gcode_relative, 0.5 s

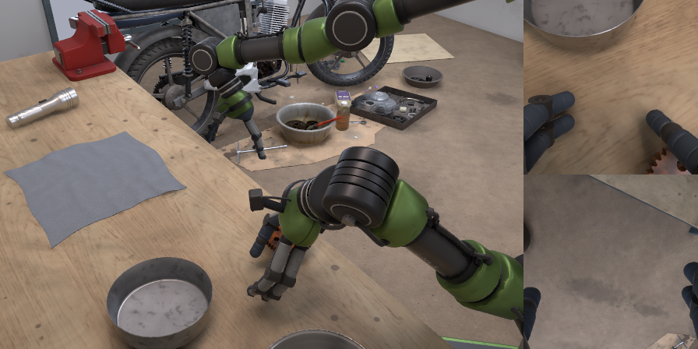R 679 -303 790, 4 0 -100, 96 -29 4, 126, tips 0 -75 146, 12 74 147, -12 74 147. L 523 245 931, 49 13 -86, 25 -97 0, 65, tips 0 42 146, 12 -41 147, -12 -41 147. Camera 429 787 1488, 14 -81 -58, -99 -16 0

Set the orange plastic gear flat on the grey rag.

T2 G91 G1 X-9.9 Y-24.6 Z41.5 A0.0 B0.0 C-6.7 S100.6
T2 M100 (thumb) 0.0 17.5 0.0
T2 M100 (index) 0.0 -18.3 0.0
T2 M100 (middle) 0.0 -18.3 0.0
